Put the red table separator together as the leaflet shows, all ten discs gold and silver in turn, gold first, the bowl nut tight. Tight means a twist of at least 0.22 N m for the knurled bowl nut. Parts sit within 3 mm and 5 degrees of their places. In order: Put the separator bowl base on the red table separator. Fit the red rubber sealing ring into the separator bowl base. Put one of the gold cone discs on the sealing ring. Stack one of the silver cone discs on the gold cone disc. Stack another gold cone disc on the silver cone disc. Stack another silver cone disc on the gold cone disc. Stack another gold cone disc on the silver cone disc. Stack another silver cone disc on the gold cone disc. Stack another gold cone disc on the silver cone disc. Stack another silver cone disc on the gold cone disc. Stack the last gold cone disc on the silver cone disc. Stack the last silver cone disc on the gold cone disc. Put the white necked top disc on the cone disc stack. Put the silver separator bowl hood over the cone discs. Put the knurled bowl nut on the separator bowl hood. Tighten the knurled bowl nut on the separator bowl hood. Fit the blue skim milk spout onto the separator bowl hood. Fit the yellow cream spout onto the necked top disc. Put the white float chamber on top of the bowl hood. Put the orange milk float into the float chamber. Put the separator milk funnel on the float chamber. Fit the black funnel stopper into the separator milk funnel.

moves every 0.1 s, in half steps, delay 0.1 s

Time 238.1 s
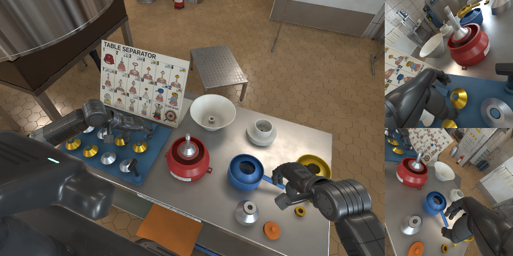C553 R565655312500600501488499599026t515526624i524567625m507567625r490541566l479540559e582611212 L448687378500600500407500463068t515495624i524411626m506411625r490460566l478461560e357655336

L500498500
L500500500
L500512500
L500524500
L498532501
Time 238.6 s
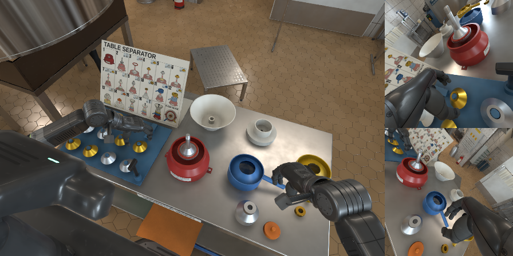C553 R565655312500600501488499599026t515526624i524567625m507567625r490541566l479540559e582611212 L448689378500600500407500463068t515495624i524411626m506411625r490460566l478461560e357655336

L498536501
L500532500
L499524498
L500512500
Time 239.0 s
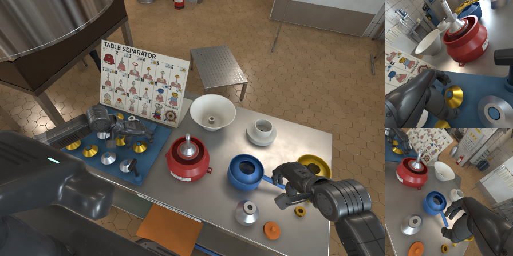C553 R565655312500600501488499599026t515526624i524567625m507567625r490541566l479540559e582611212 L448696378500600500407500463068t515495624i524411626m506411625r490460566l478461560e357657334

L500504500
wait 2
L498498501t500497500i500501500m500503500
Lt500495500i500504500m500505500
L496498502t500495500m500505500
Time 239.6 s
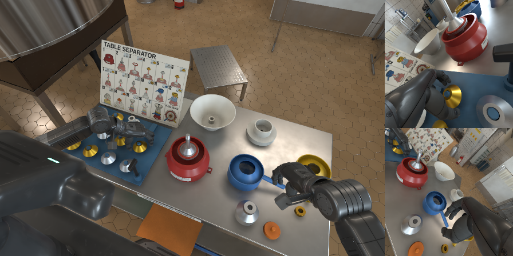C553 R565655312500600501488499599026t515526624i524567625m507567625r490541566l479540559e582611212 L448697377500600500407500463067t515494624i524412626m506412625r490460566l478461560e357658334

Lt500496500i500504500m500505500
Lt500497500i500504500m500503500
Li500501500l500500499
Lt500497500i500501500m500501500r500500498l501500498
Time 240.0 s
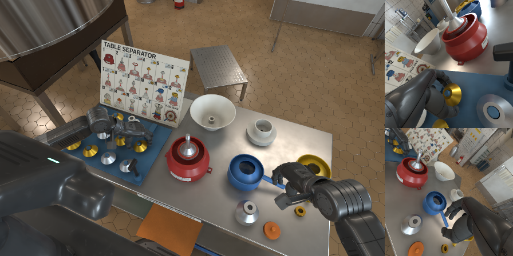C553 R565655312500600501488499599026t515526624i524567625m507567625r490541566l479540559e582611212 L448697378500600500407500463057t515490624i523416626m506418625r490460566l478461560e357658334

Lt500499500r499500500l501500500
Lt500498500i500502500m500501500r500500499l500500499
Lt500501500i500501500m500499500r500500501l500500501
Lm500499500
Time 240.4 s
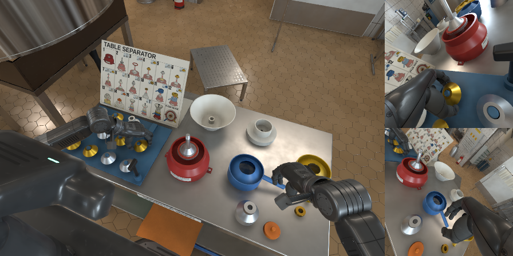C553 R565655312500600501488499599026t515526624i524567625m507567625r490541566l479540559e582611212 L448697378500600500407500463054t515487624i523418626m506419625r490460565l479461559e357658334

Lt500501500
hold
hold
Lt500506500i500494500m500494500
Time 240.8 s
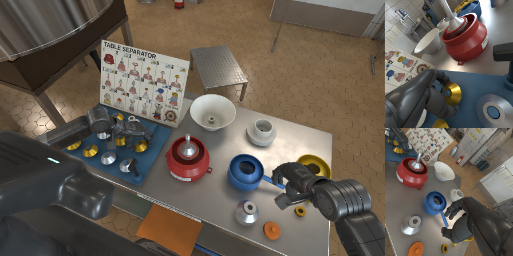C553 R565655312500600501488499599026t515526624i524567625m507567625r490541566l479540559e582611212 L448697378500600500407500463054t515488624i523418626m506418625r490460566l479461560e357658334

Lt500507500i500493500m500493500
hold
hold
hold
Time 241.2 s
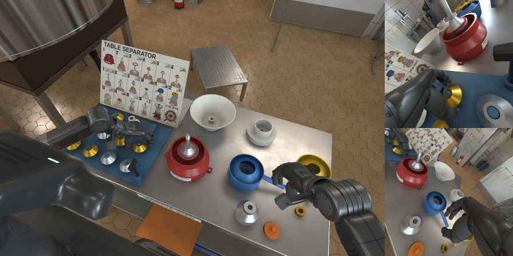C553 R565655312500600501488499599026t515526624i524567625m507567625r490541566l479540559e582611212 L448697378500600500407500463068t515495625i524412626m506412625r490460566l479461560e357658334

hold
L500478500
L500458500
L500450500
L499458498
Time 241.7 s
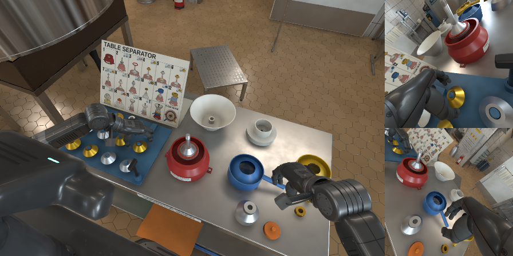C553 R565655312500600501488499599026t515526624i524567625m507567625r490541566l479540559e582611212 L448692378500600500407500463068t515495625i523412626m506412625r490460566l479461560e357657335

L500474500
L498490501
hold
hold
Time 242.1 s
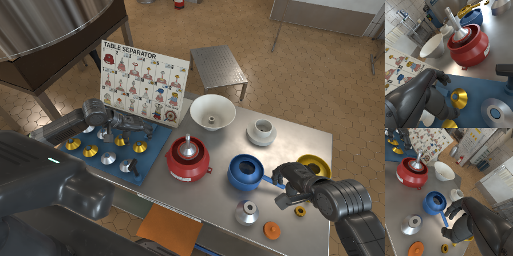C553 R565655312500600501488499599026t515526624i524567625m507567625r490541566l479540559e582611212 L448687378500600500407500463068t515495625i523412626m506412625r490460566l479461560e357655336

L500512500
L500526500
L500534500
L498536501
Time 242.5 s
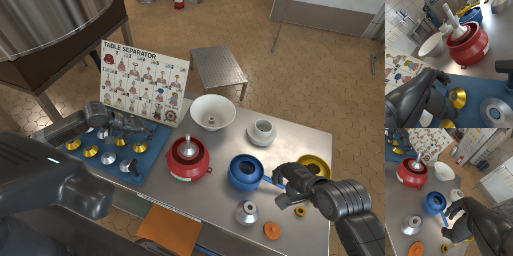C553 R565655312500600501488499599026t515526624i524567625m507567625r490541566l479540559e582611212 L448691378500600500407500463068t515495625i523412626m506412625r490460566l479461560e357656336

L498532501
L499524498
L500514500
hold
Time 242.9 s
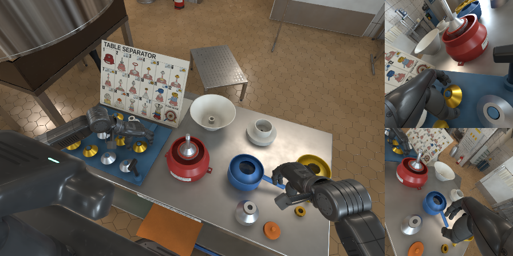C553 R565655312500600501488499599026t515526624i524567625m507567625r490541566l479540559e582611212 L448697377500600500407500463068t515495625i523412626m506412625r490460566l479461560e357658334

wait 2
Lt500495500i500504500m500505500
L497496499
Lt500495500m500505500
Lt500496500i500504500m500503500
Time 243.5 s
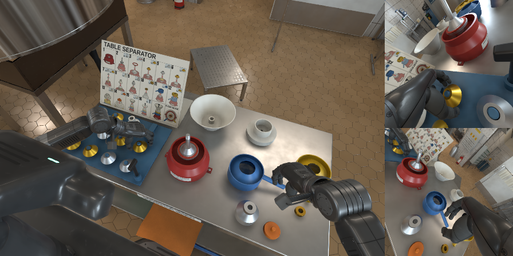C553 R565655312500600501488499599026t515526624i524567625m507567625r490541566l479540559e582611212 L448697378500600500407500463061t515491625i523415626m506415625r490460566l479461560e357658334

L500500500t500498500i500501500l500500499
Lt500498500i500501500r500500498l500500498
Lt500499500m500501500r500499500l500501500
Lt500498500i500501500m500502500r500500499l501500500
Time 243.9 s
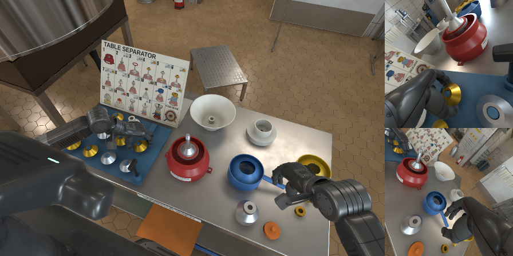C553 R565655312500600501488499599026t515526624i524567625m507567625r490541566l479540559e582611212 L448697377500600500407500463056t515488625i523417626m506418625r490460565l479461559e357658334

Lt500499500i500502500m500501500r500500501l500500501
hold
Lm500499500
hold
hold
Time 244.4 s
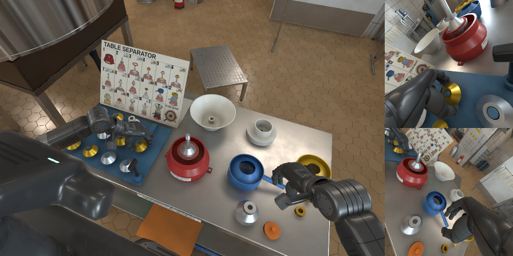C553 R565655312500600501488499599026t515526624i524567625m507567625r490541566l479540559e582611212 L448697378500600500407500463053t515487625i523419626m506419625r490460566l478461559e357658334

Lt500506500i500494500m500494500
Lt500508500i500492500m500493500
Lm500494500
hold
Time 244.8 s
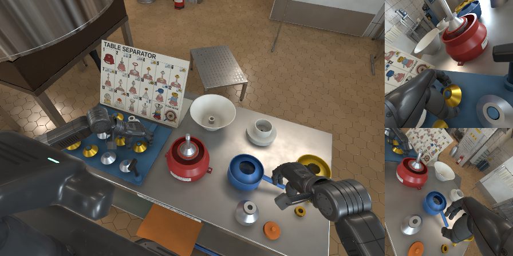C553 R565655312500600501488499599026t515526624i524567625m507567625r490541566l479540559e582611212 L448697378500600500407500463063t515492625i523414626m506414625r490460566l478461559e357658334

hold
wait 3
L500478500
L500458500
L498450501
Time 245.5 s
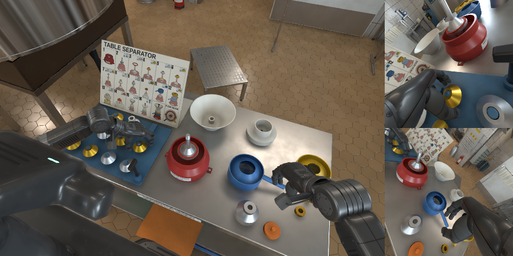C553 R565655312500600501488499599026t515526624i524567625m507567625r490541566l479540559e582611212 L448697377500600500407500463069t515495625i523411626m506411625r490460566l478461559e357658334

L497458499501500502500
L498474501
L500490500500500500500
hold
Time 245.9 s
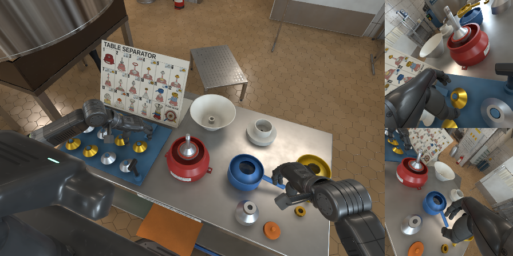C553 R565655312500600501488499599026t515526624i524567625m507567625r490541566l479540559e582611212 L448687378499600501407500463069t515495625i523411626m506411625r490460566l478461559e357655336

hold
L498512501
L498526501
L500534500
